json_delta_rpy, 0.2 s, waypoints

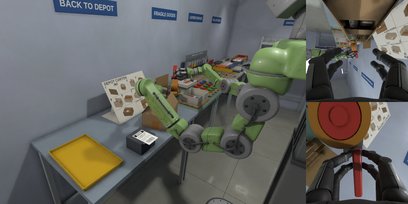R 754 -399 234, 78 58 -23, -20 58 79, 15, tips 18 -15 146, 18 16 146, -18 16 146, -18 -15 146. L 602 30 245, 33 -84 -43, 93 36 0, 75, tips 18 46 146, 18 -45 146, -18 -46 146, -18 46 146. Base. Camera 33 792 614, 57 -71 -41, -77 -63 3

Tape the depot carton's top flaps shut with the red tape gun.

{"right": {"position": {"x": 11.0, "y": -6.0, "z": -52.1}, "rotation": {"roll": 3.6, "pitch": -4.8, "yaw": -6.7}, "grip": 0.00, "thumb": {"thumb_x": 0.1, "thumb_y": 30.7, "thumb_z": -17.6}, "index": {"index_x": 0.0, "index_y": -41.9, "index_z": -27.9}, "middle": {"middle_x": 0.0, "middle_y": -40.8, "middle_z": -25.7}, "ring": {"ring_x": 0.0, "ring_y": 39.4, "ring_z": -24.7}}, "left": {"position": {"x": -0.6, "y": 0.1, "z": 0.4}, "rotation": {"roll": 0.0, "pitch": -0.1, "yaw": 0.0}, "grip": 0.60, "thumb": {"thumb_x": 0.0, "thumb_y": 0.2, "thumb_z": 0.0}, "index": {"index_x": 0.0, "index_y": -0.3, "index_z": 0.0}, "middle": {"middle_x": 0.0, "middle_y": -0.3, "middle_z": 0.0}, "ring": {"ring_x": 0.0, "ring_y": 0.6, "ring_z": 0.0}}}
